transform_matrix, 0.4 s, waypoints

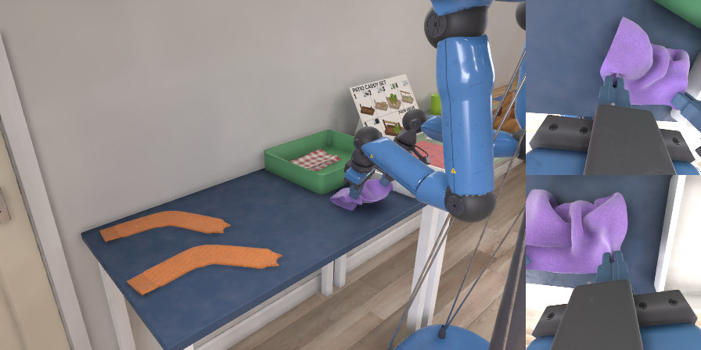R 365 -25 888, 26 17 -95, 19 -97 -12, 5. L 366 129 895, 32 -22 -92, 10 -96 26, 4. Base. Camera -346 1041 1477, 72 -56 -41, -63 -78 -4
right matrix: 0.946 0.188 0.265 0.365 0.146 -0.974 0.173 -0.025 0.291 -0.125 -0.949 0.888; gripper: 0.005
left matrix: 0.943 0.100 0.317 0.366 0.176 -0.959 -0.221 0.129 0.282 0.264 -0.922 0.895; gripper: 0.004
base: 0.000 0.000 0.000

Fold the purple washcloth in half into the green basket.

right matrix: 0.912 0.084 0.401 0.413 -0.013 -0.973 0.232 -0.051 0.409 -0.217 -0.886 0.982; gripper: 0.004
left matrix: 0.897 0.084 0.434 0.401 0.172 -0.971 -0.168 0.103 0.407 0.225 -0.885 0.982; gripper: 0.000
base: -0.001 0.000 -0.001
